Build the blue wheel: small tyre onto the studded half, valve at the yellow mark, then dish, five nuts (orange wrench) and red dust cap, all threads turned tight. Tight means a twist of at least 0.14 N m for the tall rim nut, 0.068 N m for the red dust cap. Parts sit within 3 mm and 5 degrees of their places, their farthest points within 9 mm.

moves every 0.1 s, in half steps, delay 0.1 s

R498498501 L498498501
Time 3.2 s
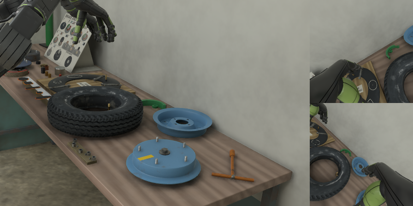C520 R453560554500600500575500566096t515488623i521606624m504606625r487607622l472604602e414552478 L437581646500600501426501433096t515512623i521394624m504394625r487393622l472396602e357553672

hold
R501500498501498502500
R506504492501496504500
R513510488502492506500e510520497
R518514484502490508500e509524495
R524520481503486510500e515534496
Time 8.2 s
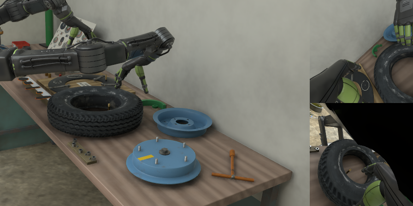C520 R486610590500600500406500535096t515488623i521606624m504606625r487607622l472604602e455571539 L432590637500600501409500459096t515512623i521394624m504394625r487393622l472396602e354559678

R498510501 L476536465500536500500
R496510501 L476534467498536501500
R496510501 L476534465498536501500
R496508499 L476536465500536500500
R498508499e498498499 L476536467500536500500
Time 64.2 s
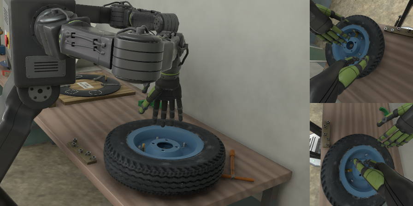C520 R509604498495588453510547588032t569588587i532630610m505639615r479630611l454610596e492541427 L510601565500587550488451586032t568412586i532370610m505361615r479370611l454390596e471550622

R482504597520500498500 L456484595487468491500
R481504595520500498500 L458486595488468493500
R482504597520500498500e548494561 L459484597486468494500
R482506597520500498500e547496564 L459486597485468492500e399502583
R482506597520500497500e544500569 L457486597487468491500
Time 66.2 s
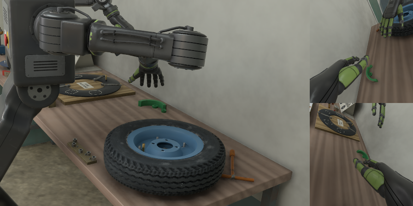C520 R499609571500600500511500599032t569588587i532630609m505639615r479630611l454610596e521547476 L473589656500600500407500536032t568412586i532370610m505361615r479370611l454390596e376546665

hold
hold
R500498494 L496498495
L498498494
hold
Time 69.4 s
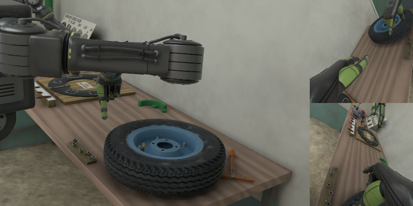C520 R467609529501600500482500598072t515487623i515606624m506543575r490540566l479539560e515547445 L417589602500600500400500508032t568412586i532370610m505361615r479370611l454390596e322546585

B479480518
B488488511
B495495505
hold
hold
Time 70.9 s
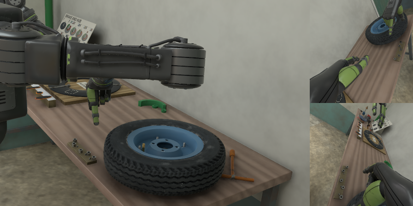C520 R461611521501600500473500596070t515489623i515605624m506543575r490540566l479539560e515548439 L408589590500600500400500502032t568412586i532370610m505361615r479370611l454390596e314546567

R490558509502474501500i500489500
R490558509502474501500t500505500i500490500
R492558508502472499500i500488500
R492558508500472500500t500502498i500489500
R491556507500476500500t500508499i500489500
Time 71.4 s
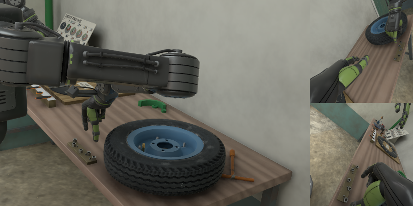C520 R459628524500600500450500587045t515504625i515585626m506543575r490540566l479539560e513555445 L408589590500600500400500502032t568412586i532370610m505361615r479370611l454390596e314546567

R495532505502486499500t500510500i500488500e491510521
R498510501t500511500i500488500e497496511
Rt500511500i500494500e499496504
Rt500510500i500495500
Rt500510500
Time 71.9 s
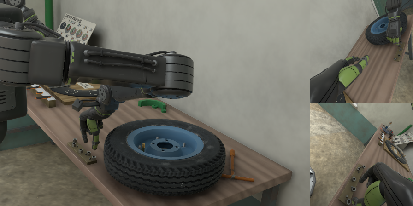C520 R458636525500600500440500580024t515517625i515568626m506543574r490540566l479539560e512557449 L408589590500600500400500502032t568412586i532370610m505361615r479370611l454390596e314546567

Rt500501500i500495499
Rt500505499i500492498m500500497r500501498l500501498
R499502498t500501500i500499500m500501500r500501500l500501500
R496518499500504500500t500505499i500498499m500500499r500500499l500500499
R494530502500508500500t500500501i500504501m500500501
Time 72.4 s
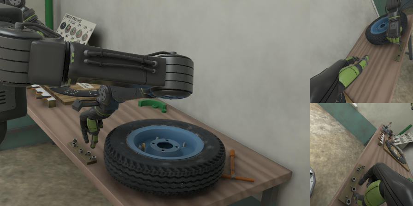C520 R458636525500600500441500580012t515526624i516561625m506543573r490540565l479539559e512557449 L408589590500600500400500502032t568412586i532370610m505361615r479370611l454390596e314546567

R496530501t500502500m500500501r500500501l500500501
R500522500500504500500r500500501l500500501
R499518498
R499514498
hold
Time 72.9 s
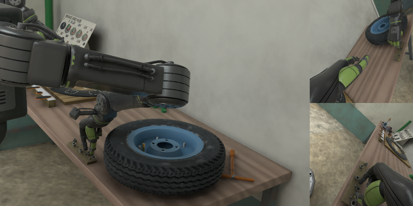C520 R457643526500600500444500583012t515528624i516565626m506544574r490540566l478539560e510563450 L408589590500600500400500502032t568412586i532370610m505361615r479370611l454390596e314546567

R499500496
hold
hold
hold
Rt500505500i500495500
hold
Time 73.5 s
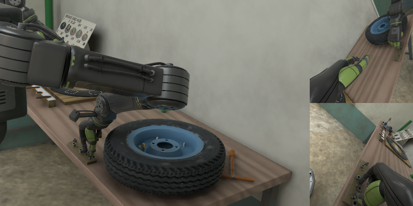C520 R457644526500600500444500583011t515528624i516565626m506544574r490540566l478539560e510564450 L408589590500600500400500502032t568412586i532370610m505361615r479370611l454390596e314546567

Rt500505500i500494500
Rt500504500i501494500
Rt500504500i501494500
Rt499500500i500498500
Rt500505499i500495498m500500499r500500499l501500499
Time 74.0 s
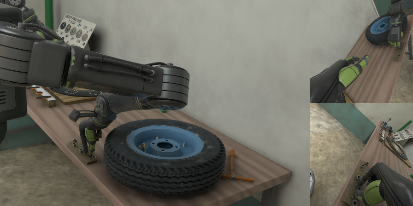C520 R457644526500600500444500583003t515533625i516558626m506544574r490540566l478539560e510564450 L408589590500600500400500502032t568412586i532370610m505361615r479370611l454390596e314546567

Rt501507498i501493497m500500497r500500497l501500497
R501498498t501508497
R499492498t501509498i501492498m500500497r500500497
R499484498t501509498m500500497r500500497l500500498
R499480498m500500497l500500498
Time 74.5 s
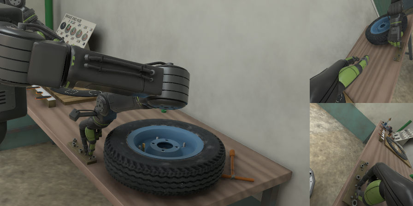C520 R457643526500600500444500583002t515534624i516557626m506544571r490540563l479539557e510563450 L408589590500600500400500502032t568412586i532370610m505361615r479370611l454390596e314546567

R501478498m500500497r500500497l500501498
R499472498m500500497r500500497l501501498
R499470498
R501478498m500500497r500501498l500501498
hold
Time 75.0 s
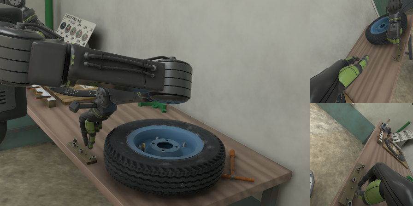C520 R457637526500600500444500583002t515534625i516557626m506544567r490540559l479540553e511560449 L408589590500600500400500502032t568412586i532370610m505361615r479370611l454390596e314546567

hold
Rr499501499
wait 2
R499464496500492500500
R499430496500486500500
R501412498502484499500e508440498
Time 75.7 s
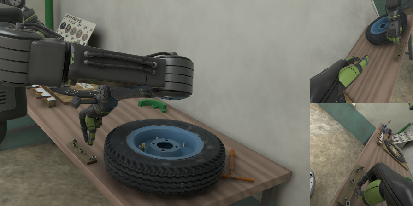C520 R457632526500600500441500581002t515534625i516557626m507544565r490541558l478541552e511557449 L408589590500600500400500502032t568412586i532370610m505361615r479370611l454390596e314546567

R503416497500484500500e507448494
R514426492500482500500e508464483
R528442482500482500500e510478470
R548460470500484500500e513490457
R566474461500484500500e512502447
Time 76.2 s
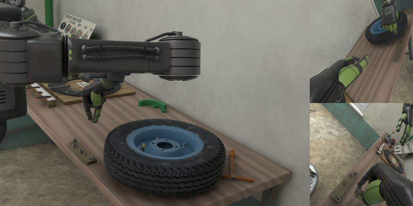C520 R461613524500600501429500571002t515534625i516557626m507544565r490541558l478541552e514546445 L408589590500600500400500502032t568412586i532370610m505361615r479370611l454390596e314546567

R578490453498484501500
R584496451500482500500
R587502448500482500500
R588500450500484500500
R589500448499484498500e501506458
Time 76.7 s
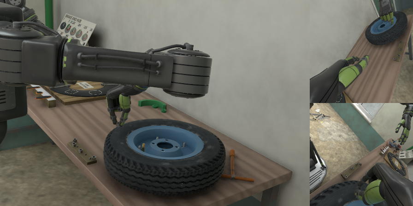C520 R483611511500600500419499559002t515534625i516557626m507544565r490541558l478541552e516549428 L408589590500600500400500502032t568412586i532370610m505361615r479370611l454390596e314546567

R587500448499482498500e500496465
R587500448499482498500
R582504452500482500500
R566514461500482500500
R546530472498484499500
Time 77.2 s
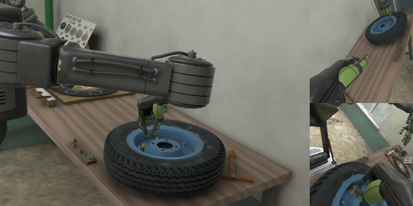C520 R505612498500600501411499545002t515534625i516557626m507544565r490541558l478541552e516550418 L408589590500600500400500502032t568412586i532370610m505361615r479370611l454390596e314546566

R523548485498484499500 L499498498
R507556494499484498500
R499536498500488500500
R499512498500496500500
hold
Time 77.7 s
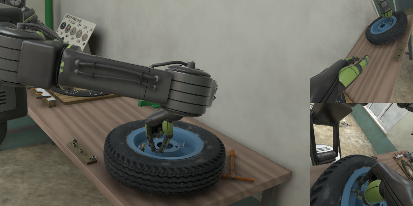C520 R510622495499600500406499534002t515534625i516557626m507544565r490541558l478541552e516555421 L408589590500600500400500502032t568412586i532370610m505361615r479370611l454390596e314546567

hold
R496510495e500496500
R496522493
R496520495
R498512499
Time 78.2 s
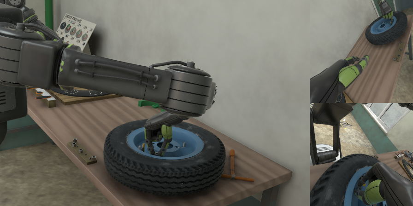C520 R509626495500600500406500534002t515534625i516557626m507544565r490541558l478541552e516555421 L408589590500600500400500502032t568412586i532370610m505361615r479370611l454390596e314546567

R499508498
R499508498
hold
hold
hold
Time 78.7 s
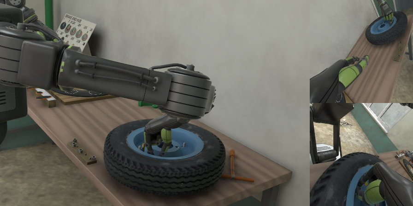C520 R509628495500600500406500534002t515534625i516557626m507544565r490541558l478541552e516557422 L408589590500600500400500502032t568412586i532370610m505361615r479370611l454390596e314546567

hold
hold
hold
R498498499
hold
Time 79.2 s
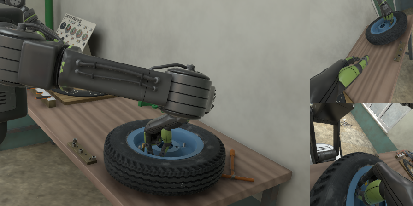C520 R509628495500600500406500534002t515534625i516557626m507544565r490541558l478541552e516557422 L408589590500600500400500502032t568412586i532370610m505361615r479370611l454390596e314546567

hold
R498502499t502508497r500501500
R498504499t502506498i501494498
R499504498t500502499i500498499
Rt499499500i500501500r500499500
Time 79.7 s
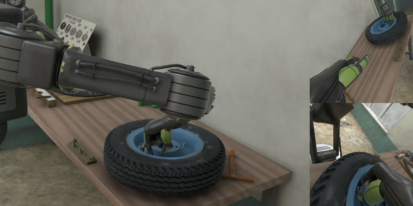C520 R509628495500600500406500534002t516533624i516557626m507544565r490542558l478541552e516557422 L408589590500600500400500502032t568412586i532370610m505361615r479370611l454390596e314546567

Rt499497500i499503500
Rt500495500i499505500
Rt500494500i499509499m500499503r500500503l500499503
Ri499509499m500498504r500500504l500499504
Rt500496500i499508500m500500507r500499503l500499503
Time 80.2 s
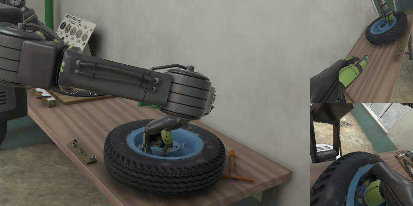C520 R509629495500600500406500534009t515528624i515561625m507543566r490541559l478540554e516557422 L408589590500600500400500502032t568412586i532370610m505361615r479370611l454390596e314546566

R497496497t501498500m500500505r500500502
R495486495t501501500i500503501m500501505r500500505l501499504
R496470495t501507499i500499500r500500504l501499503
R501448498t501510498i501494499m500501498r500501500l501500500
R508438500m500500497r500500497
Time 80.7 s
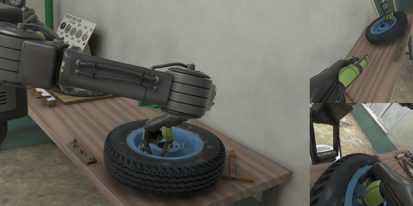C520 R509625495500600500406500534010t515530624i515565625m507543574r490540565l479539559e516556421 L408589590500600500400500502032t568412586i532370610m505361615r479370611l454390596e313546566

R506456500t500505499m500500497r500500497l501500497
Rt499495501i499503501m499500503r500499503l500500502
Rt499494502m499500502r500500502l500500502
Rm500500502r500500502l500500502
R498494499t500497501i500502500m500500502r500500501l500500501
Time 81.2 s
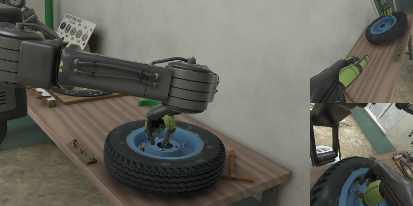C520 R510618495500600500406500534008t515531624i515564625m506543573r490540565l479539558e516553421 L408589590500600500400500502032t568412586i532370610m505361615r479370611l454390596e314546567

R488472501501508498500t500498500l500500501
R475452507503514497500r500500501e501472483
R448462521503518497500
R420484533503518497500
R405496537504518499500
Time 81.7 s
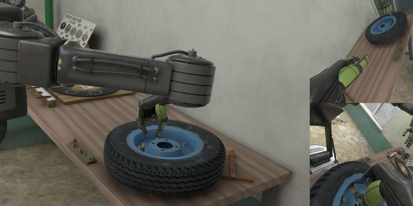C520 R502611499502600501410501544011t515528624i515565625m506543574r490540566l478539559e516549418 L408589590500600500400500502032t568412586i532370610m505361615r479370611l454390596e314546566

R403496540504518499500e501494527
R405498537504518499500e502486535
R406498537504516499500e500488544
R406498535504516499500
R412502533504518499500
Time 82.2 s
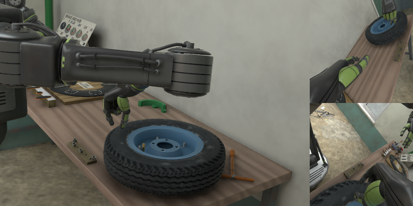C520 R477611510505600503418502557011t515528624i515565625m506543575r490540566l478539559e517547425 L408589590500600500400500502032t568412586i532370610m505361615r479370611l454390596e314546567

R427514527504518499500
R445526520504518499500
R467542509502518499500
R482554503502518501500e497520518
R494562500504518501500e498530507
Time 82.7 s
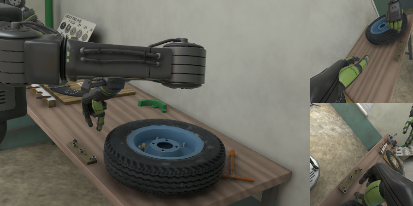C520 R463619517507600504429502570011t515528624i515565625m506543575r490540566l478539559e515548437 L408589590500600500400500502032t568412586i532370610m505361615r479370611l454390596e314546567

R497566497504518499500
R499566496504518499500
R501560498504516499500
R501538498504510499500
hold
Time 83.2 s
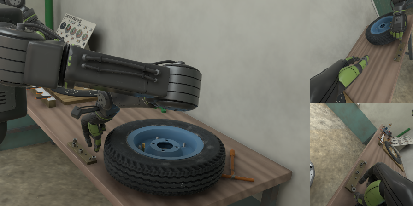C520 R462636517508599506440500580011t515528624i515565625m506543575r490540566l478539559e514559438 L408589590500600500400500502032t568412586i532370610m505361615r479370611l454390596e314546567

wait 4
R501498498
hold
hold
hold
R501514504500504500500
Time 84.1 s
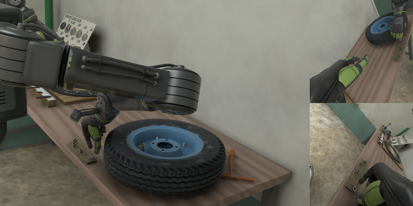C520 R463636517509599507441500581011t515528624i515565625m506543575r490540566l478539559e514561437 L408589590500600500400500502032t568412586i532370610m505361615r479370611l454390596e314546567

R500528508500506500500
R500530508
R499522504500502500500
R500518500
R499514498
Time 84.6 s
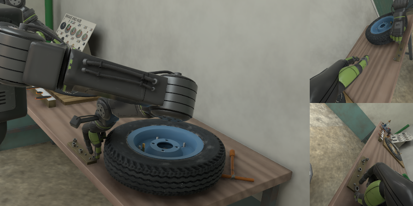C520 R463643519509599506443500582011t515528624i515565625m506543575r490540566l478539559e512565439 L408589590500600500400500502032t568412586i532370610m505361615r479370611l454390596e314546567

R501508498
hold
hold
R499498496t500505500i500496500
hold
Rt500505500i500496500
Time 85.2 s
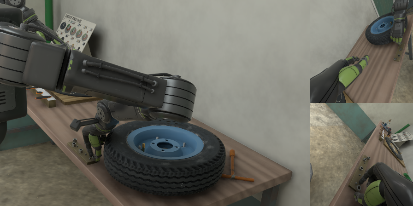C520 R463644519509599506443500582010t515529624i515565625m506543575r490540566l478539559e512567439 L408589590500600500400500502032t568412586i532370610m505361615r479370611l454390596e314546567

R499498498t500505500i500496500
Rt500504500i500496500
Rt500504500i500495500
Rt500502499i500498499
Rt501506498i501494498m500500498r500500498l501500499
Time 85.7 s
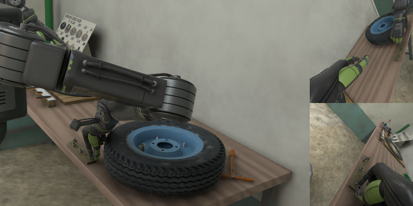C520 R463644519509599506443500582002t515535625i515560626m506543575r490540566l478539559e512567439 L408589590500600500400500502032t568412586i532370610m505361615r479370611l454390596e314546567

Rt501507497i501493497m500500497r500500497l501500497
R499492498t501508498i501493498
R499484498m500500497r500500497l501500497
R499480498m500500497r500500497l500500498
R501478498m500500497l500500498
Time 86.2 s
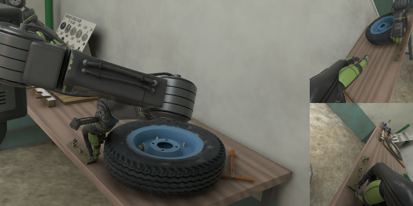C520 R463643519509599506443500582001t515536624i516559625m506544572r490540563l479539556e512566439 L408589590500600500400500502032t568412586i532370610m505361615r479370611l454390596e314546567

R501472498m500500497r500500497l500500498
R499468498
R499478496m500500497r500501498l500501498
hold
hold
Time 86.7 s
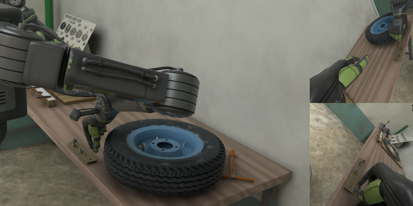C520 R463637519509599506443500582001t515536624i516559625m506544567r490540559l479540553e513563438 L408589590500600500400500502032t568412586i532370610m505361615r479370611l454390596e314546567

Rm500501498r499501499l500501499
hold
hold
R499460498e504472505
R499422498e510446499
R502406499
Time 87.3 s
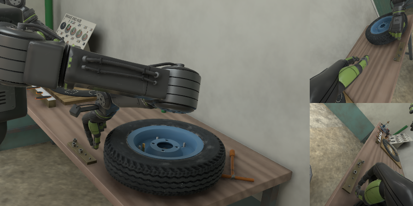C520 R463631519509599506443500582001t515536624i516559625m506545565r490542558l478541552e514561438 L408589590500600500400500502032t568412586i532370610m505361615r479370611l454390596e314546567

R508412498
R523424500
R542442501
R569464503
R591482506499502498500
